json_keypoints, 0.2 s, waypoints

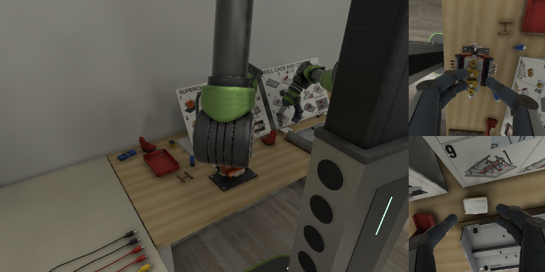R 467 -300 845, 0 1 -100, -1 -100 -1, 65, tips 0 -42 145, 12 40 146, -12 40 146. L 299 123 963, -3 7 -100, 99 12 -2, 29, tips 0 24 145, 12 -23 146, -12 -23 146. Base. Camera -402 515 1421, 79 -35 -50, -42 -91 -3
{"right": {"points": [466.7, -300.8, 964.9, 467.0, -257.7, 845.1, 466.4, -342.6, 844.7], "thumb": [0.0, -41.8, 145.1], "index": [11.5, 40.3, 146.4], "middle": [-11.5, 40.0, 146.3]}, "left": {"points": [301.6, 115.0, 1082.3, 323.0, 126.3, 962.2, 274.0, 120.5, 963.0], "thumb": [0.0, 23.8, 145.0], "index": [11.5, -22.7, 146.0], "middle": [-11.5, -22.5, 146.2]}, "base": [0.0, 0.0, 0.000]}

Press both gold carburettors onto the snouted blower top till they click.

{"right": {"points": [466.8, -300.7, 964.9, 467.1, -257.4, 845.1, 466.5, -342.8, 844.6], "thumb": [0.0, -42.0, 145.1], "index": [11.5, 40.7, 146.4], "middle": [-11.5, 40.3, 146.3]}, "left": {"points": [311.7, 118.2, 1079.1, 335.8, 121.7, 959.1, 287.2, 116.0, 959.1], "thumb": [0.0, 23.4, 145.0], "index": [11.5, -22.8, 146.0], "middle": [-11.5, -22.6, 146.1]}}
